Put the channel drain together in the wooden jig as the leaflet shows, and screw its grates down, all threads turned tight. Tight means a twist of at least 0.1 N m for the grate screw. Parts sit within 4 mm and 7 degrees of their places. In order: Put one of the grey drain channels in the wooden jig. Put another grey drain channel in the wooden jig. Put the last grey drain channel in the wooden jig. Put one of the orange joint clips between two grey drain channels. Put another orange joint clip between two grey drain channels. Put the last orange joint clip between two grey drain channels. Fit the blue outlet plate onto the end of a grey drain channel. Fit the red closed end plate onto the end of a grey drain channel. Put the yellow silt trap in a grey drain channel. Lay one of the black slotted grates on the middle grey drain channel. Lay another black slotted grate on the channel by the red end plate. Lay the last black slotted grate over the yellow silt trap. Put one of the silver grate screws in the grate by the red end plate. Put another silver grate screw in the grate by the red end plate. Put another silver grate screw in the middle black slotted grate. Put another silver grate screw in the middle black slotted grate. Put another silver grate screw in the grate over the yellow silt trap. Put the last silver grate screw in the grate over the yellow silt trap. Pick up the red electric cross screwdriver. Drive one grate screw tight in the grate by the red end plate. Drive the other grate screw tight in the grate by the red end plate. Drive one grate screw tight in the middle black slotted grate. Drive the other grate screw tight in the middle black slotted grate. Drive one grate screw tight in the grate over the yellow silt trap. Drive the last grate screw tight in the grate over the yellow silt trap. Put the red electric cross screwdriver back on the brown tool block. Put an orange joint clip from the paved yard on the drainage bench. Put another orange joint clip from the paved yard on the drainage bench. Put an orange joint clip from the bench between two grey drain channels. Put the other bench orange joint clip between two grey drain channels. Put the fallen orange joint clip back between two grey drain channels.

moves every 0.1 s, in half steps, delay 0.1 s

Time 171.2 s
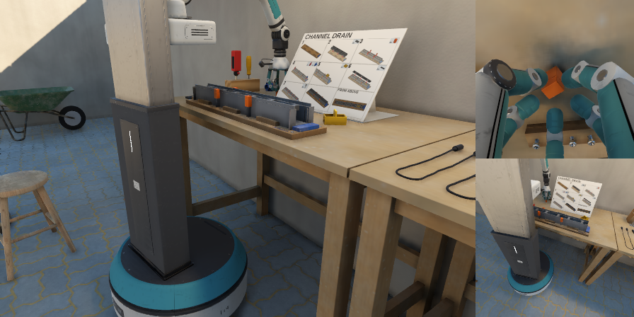C520 R547553649500600500552500585033t500475646i523493647m515520647r486520647l477493646e500410608

hold
R500498498
hold
Rt500504500i495502500l505502500
hold
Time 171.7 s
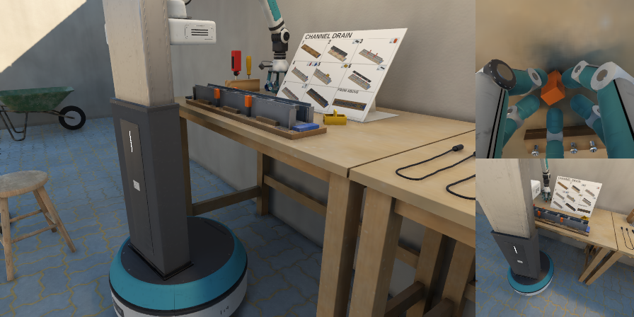C520 R547554649500600500552500585032t500476647i523493647m515520647r486520647l477493646e500411608

Ri495502500l505502500
Ri495501500l505501500
Rt500501500i494501500l505501500
Ri495501500l505501500
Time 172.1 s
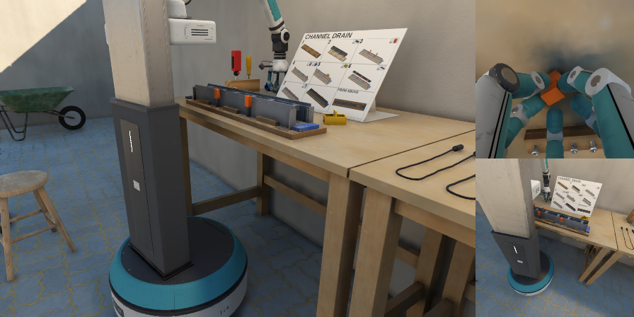C520 R547554649500600500552500585030t500479647i517495647m515520647r486520647l483495647e500411608

Ri495502500l505502500
Ri495502500l506501500
Ri494501500
Ri493500498
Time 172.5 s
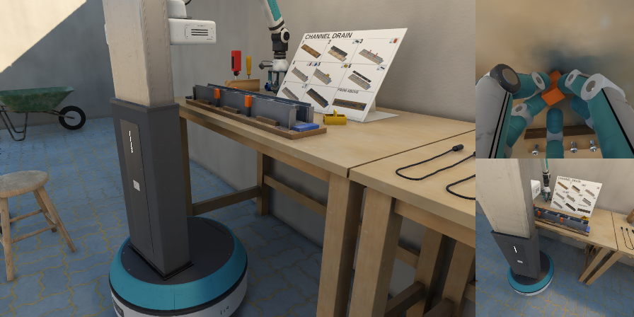C520 R547554649500600500552500585030t500480647i516496650m515520647r486520647l484496649e500410608

Ri492500497l508500498
hold
hold
R500498498
R500494498
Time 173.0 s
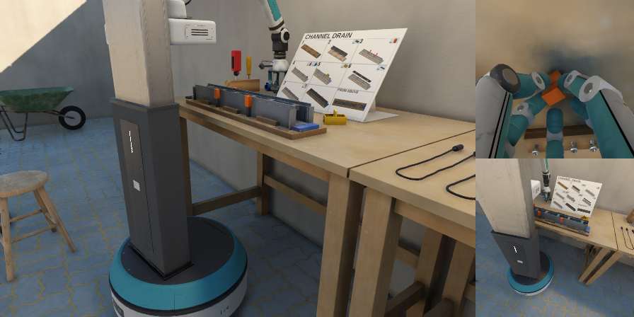C520 R547554649500600500552500585030t500480647i516496650m515520647r486520647l485496650e500410608

R500488498
R500482498
R499468496
R497452495500504500500
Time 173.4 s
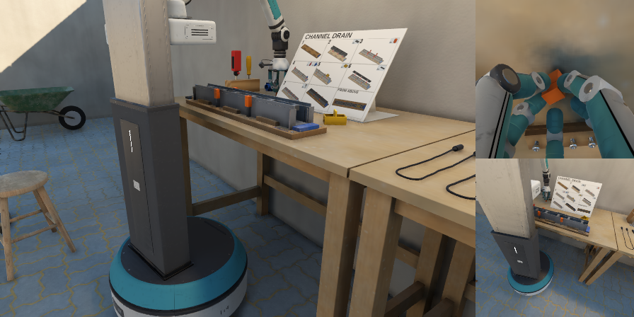C520 R547551649500600500552500586030t500480647i516496650m515520647r486520647l484495650e499408607

R487434483500520500500
R477422467500536500500
R464418447500556500500
R455424431500572500500
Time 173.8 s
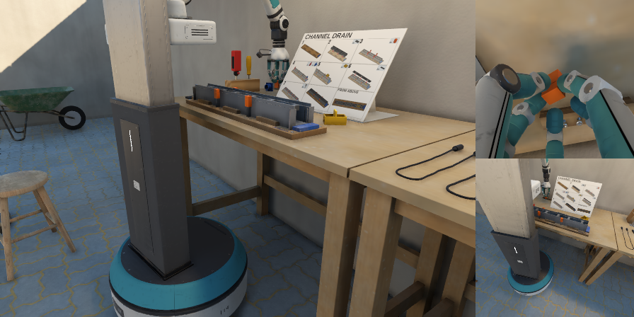C520 R544536644500600500568500573030t500480646i516496650m515520647r486520647l484495650e491393599

R453432421500580500500
R455440414500586500500
R458450410499588502500
R464456406499588502500
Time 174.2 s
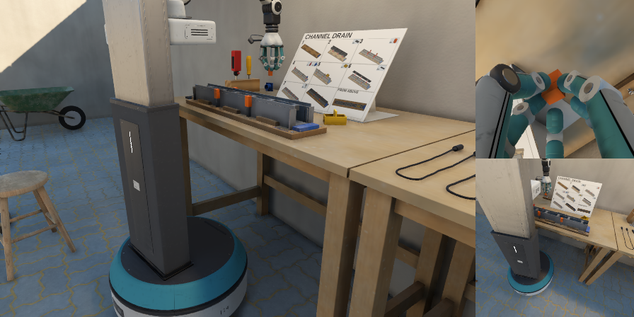C520 R533522627501600500598499519030t500480646i516496650m515520647r486520647l484495650e480379586

R471460402500588500500
R476464397500588500500
R482470391499586502500
R488476389499586502500
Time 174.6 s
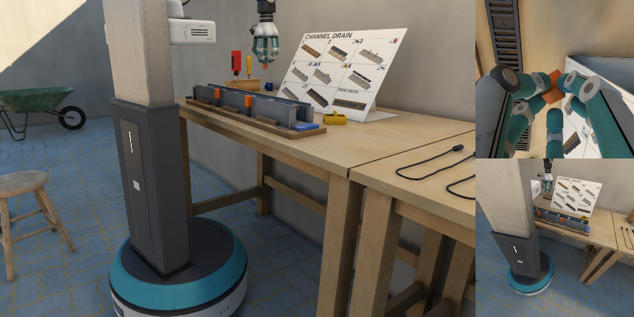C520 R527513605501600500589500454030t500480646i516496650m515520647r486520647l484495650e470371572

R494482388498586500500
R497486385498586500500
R499492385498586500500
R499498385498586500500
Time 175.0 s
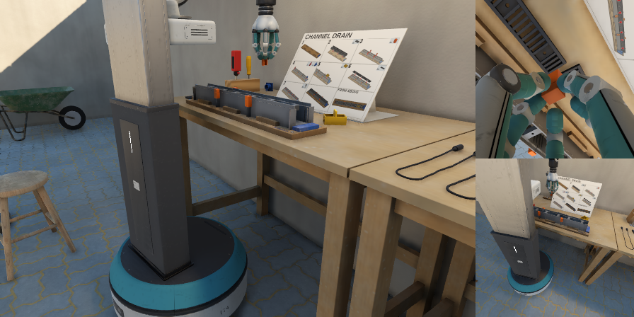C520 R525510581500600501541501409030t500480646i516496650m515520647r486520647l484495650e463368562

R499502385498586500500
R500506386498588500500
R502510386498588499500
R500518388498586499500
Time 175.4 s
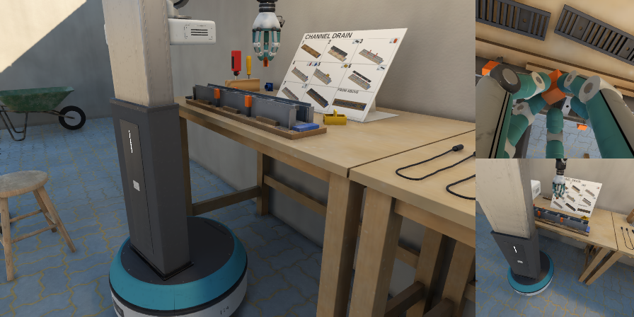C520 R525511556500600501475501403030t500480646i516496650m515520647r486520647l484495650e463367556

R499530393498584500500
R499544401498578500500
R501558423498560500500
R501566448498538500500
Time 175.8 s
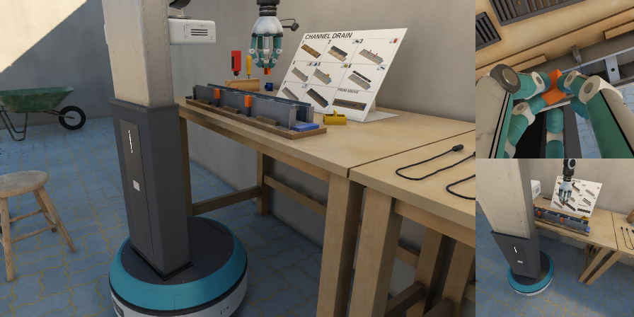C520 R524518533500600501424501435030t500480646i516496650m515520647r486520647l484495650e473371547

R502558475498520500500
R500542494
R498522500
hold
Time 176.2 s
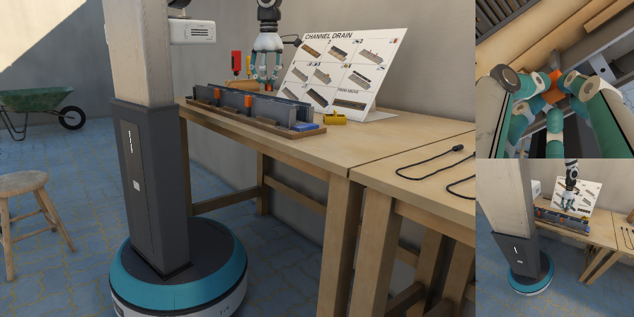C520 R524530528499600501416500446030t500480646i516496650m515520647r486520647l484495650e482376543

hold
hold
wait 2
R499500502
hold
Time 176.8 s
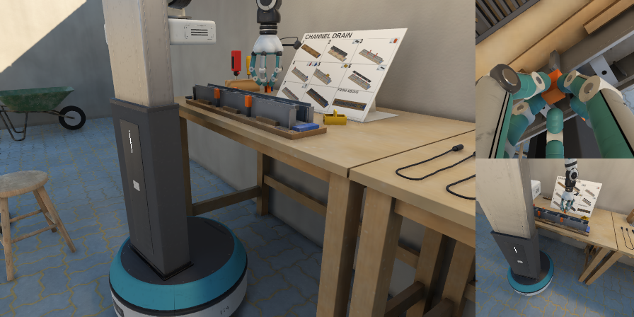C520 R524530528500600500416500445030t500480646i516496650m515520647r486520647l484495650e482376543

hold
R500500500
hold
R500500500
R504508501501498504500
R509518504502498508500
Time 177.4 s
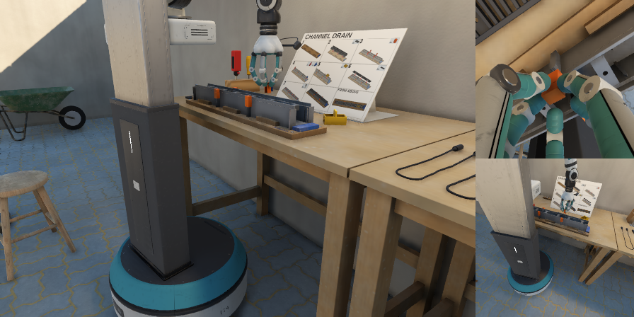C520 R524530529499600501416500445030t500480646i516496650m515520647r486520647l484495650e484377543

R509518502
R502512501500500502500
R500510500
R498510500
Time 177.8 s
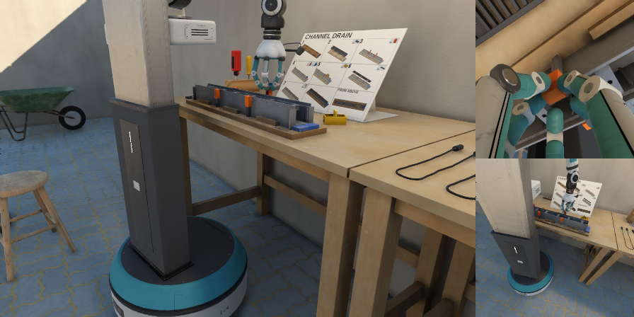C520 R525534529496600501417497445030t500480646i516496650m515520647r486520647l484495650e488379542

R496506499
R495504497
R495506497
R496510499
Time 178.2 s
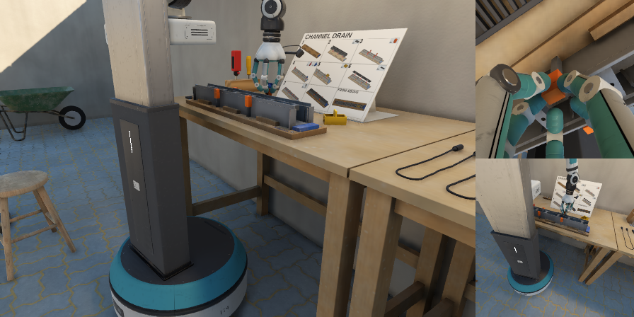C520 R525536529496600501417497445030t500480646i516496650m515520647r486520647l484495650e489380541

R498510500
R500510500
R500510500
R498508500
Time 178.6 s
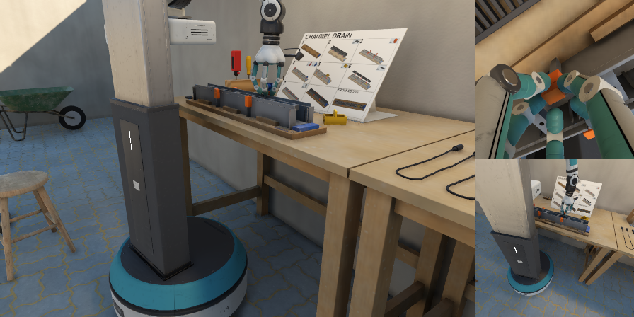C520 R525538529496600501417497445030t500480646i516496650m515520647r486520647l484495650e491382540

R498506500
hold
hold
hold
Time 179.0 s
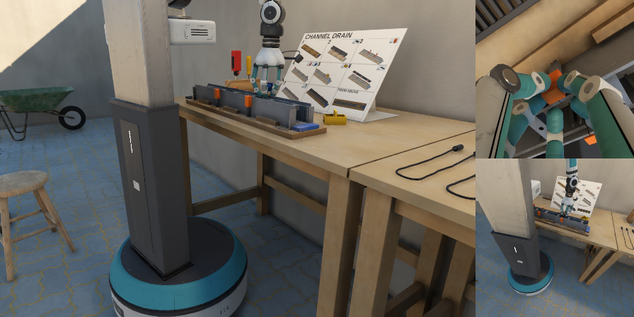C520 R525540529496600501417497445030t500480646i516496650m515520647r486520647l484495650e492382540

Rt500504500i505498500l495498500
hold
R498500500i505498500l495498500
Ri505498500l495499500
Ri504498500l495499500
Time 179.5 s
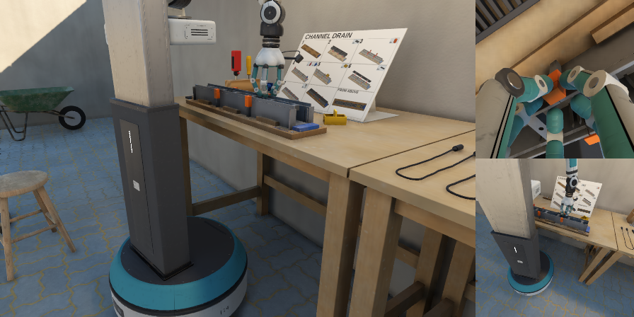C520 R525540529496600501417497445027t500484647i521494650m515520647r486520647l479493650e492383540

Ri502499499l497499499
Ri500500498l500500499
Rl501500499
Rl501500499
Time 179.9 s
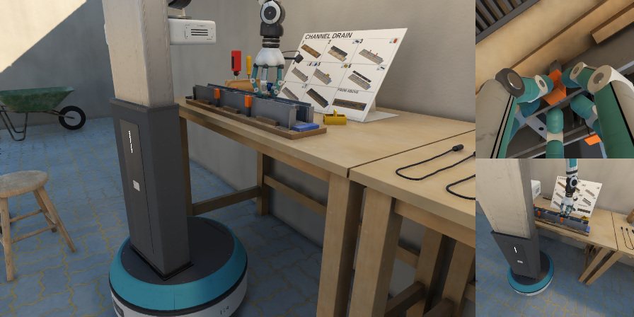C520 R525540529496600501417497445027t500484647i522493648m515520647r486520647l478493648e492383540

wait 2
R500494500
R500490502
R500482502
R498476500l499500499
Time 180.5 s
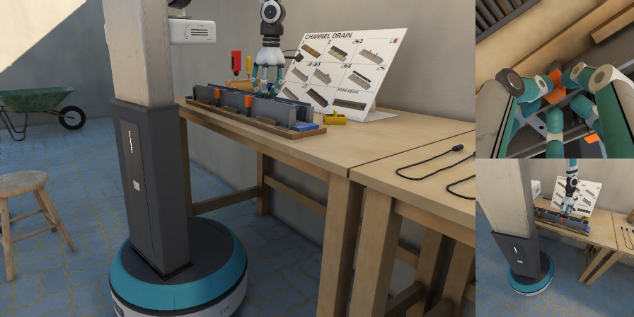C520 R525538529496600501417497445027t500484647i522493648m515520647r486520647l478493648e490381541

R498466500500500498500i501500499
R498458500499500496500
R498454500499500496500
R498454500499500496500
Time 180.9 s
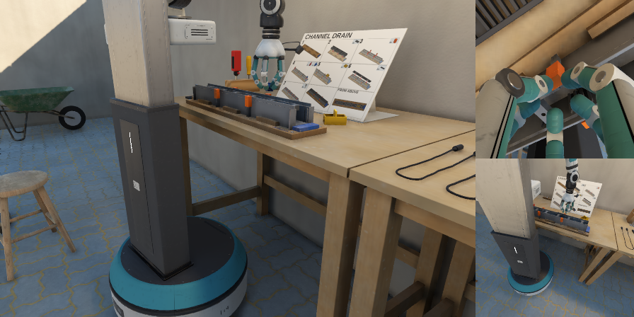C520 R525531529498600501417499445027t500484647i523493647m515520647r486520647l477493647e482376543

R500468500499500496500
R500484500
hold
R500498500
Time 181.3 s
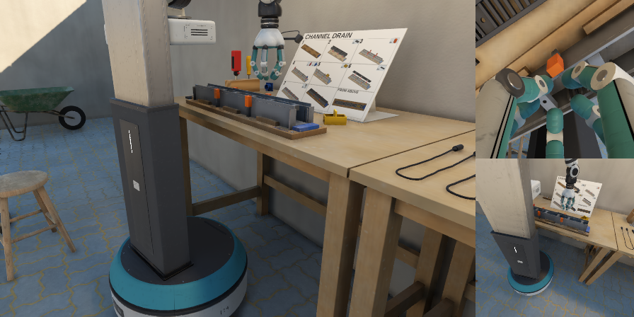C520 R525525529500600500417500445027t500484647i523493647m515520647r486520647l477493647e478373545

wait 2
Rt500493499i506498500m504505500r497505500l495498499
hold
Rt500492499m504506500r496505500l495498499
Rt500489501r497504500l495498500
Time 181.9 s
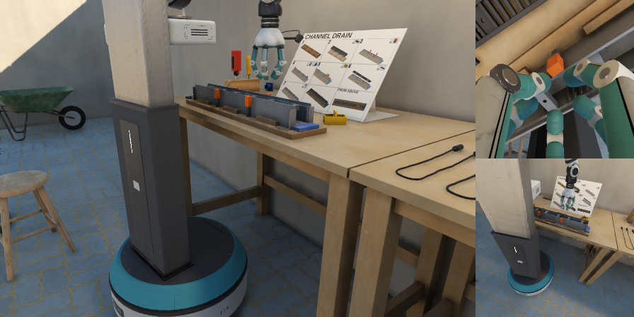C520 R525525529500600500417500445037t500478646i528491647m517524647r483524647l474491646e478373545

Rt500488501r498502500
hold
Rt500496500
hold
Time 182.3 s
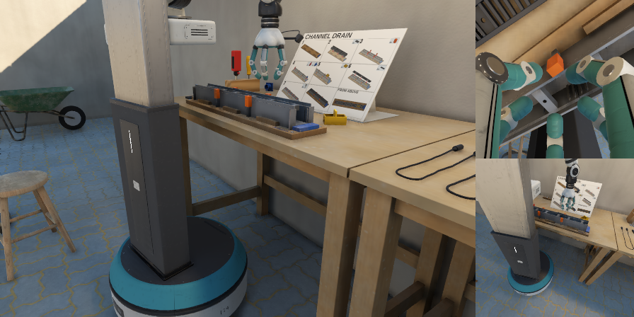C520 R525525529500600500417500445050t500466646i529491647m519526647r481526647l470490646e478373545

hold
R499500519500490500500
R498502542500478500500
R499502568500468502500
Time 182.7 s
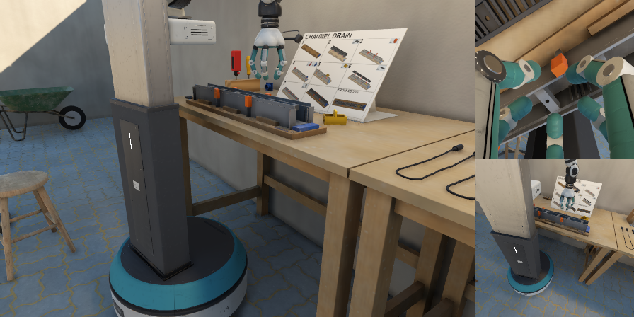C520 R525525533500600500421500438050t500465646i529491647m519526647r481526647l469490646e478373547

R500504589502458501500
R502504603504448501500
R500504612504442501500
R499506616505440503500
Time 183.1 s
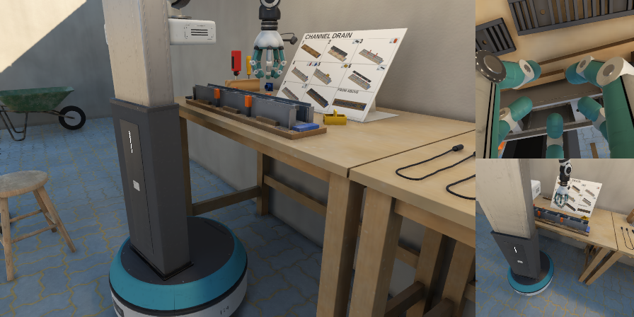C520 R526526555498600501450500413050t500465646i529491647m519526647r481526647l469490646e479373556

R501506615507440502500
R503506615506440500500
R503506615506438500500
R503504617508438500500
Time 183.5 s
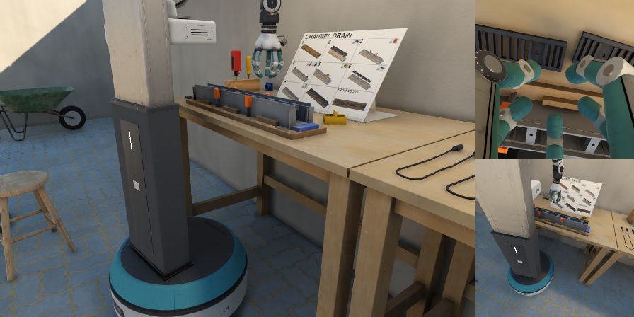C520 R526528581496600503494502400050t500465646i529491647m519526647r481526647l469490646e482375567

R505504616508438500500
R505504614508438500500
R506504614508438500500
R506504614508438500500
